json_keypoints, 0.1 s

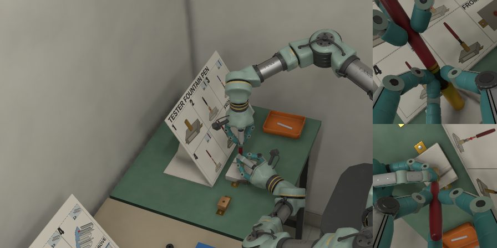R 571 -194 974, 0 0 -100, 52 -85 0, 10, tips 0 -12 146, 12 6 145, -11 7 146. L 568 -186 903, 92 -38 0, -38 -92 0, 4, tips 0 16 145, 6 -5 144, -4 -4 142. Base. Camera 15 921 2166, 42 -62 -66, -86 -49 -9
{"right": {"points": [571.3, -193.8, 1093.7, 563.6, -181.0, 973.7, 579.3, -206.8, 973.7], "thumb": [0.0, -12.3, 146.1], "index": [11.9, 6.4, 145.5], "middle": [-11.3, 7.0, 145.7]}, "left": {"points": [457.3, -140.7, 903.4, 563.8, -197.4, 902.9, 572.8, -175.3, 902.9], "thumb": [0.0, 16.4, 145.3], "index": [5.5, -5.2, 144.2], "middle": [-3.7, -4.4, 142.4]}, "base": [0.0, 0.0, 0.000]}

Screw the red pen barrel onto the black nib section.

{"right": {"points": [571.4, -194.5, 1093.6, 572.4, -184.5, 973.7, 570.4, -204.4, 973.6], "thumb": [0.0, -3.8, 142.5], "index": [2.5, 1.7, 140.2], "middle": [-2.0, 0.6, 140.4]}, "left": {"points": [457.2, -140.8, 903.1, 559.4, -207.9, 902.6, 577.0, -165.0, 902.6], "thumb": [0.0, -10.9, 127.8], "index": [-23.8, 13.8, 116.1], "middle": [22.0, 12.5, 117.7]}, "base": [0.1, 0.2, 0.000]}
